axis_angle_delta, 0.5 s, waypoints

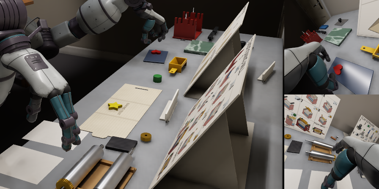R 653 98 915, 0 0 -100, 100 0 0, 119, tips 21 -14 152, 30 130 154, 6 130 155. L 273 918 853, 0 0 -100, -10 -99 0, 29, tips 24 -24 133, 25 -93 135, 9 -54 92. Camera 1214 -277 1299, -58 70 -42, 76 65 4

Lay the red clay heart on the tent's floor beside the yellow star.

right position: 0.0 0.0 0.0
left position: 0.9 0.4 -5.0; rotation: 0.37 0.92 0.12 0.5; gripper: 3.0; thumb: 0.0 0.0 0.0; middle: 0.0 0.0 0.0
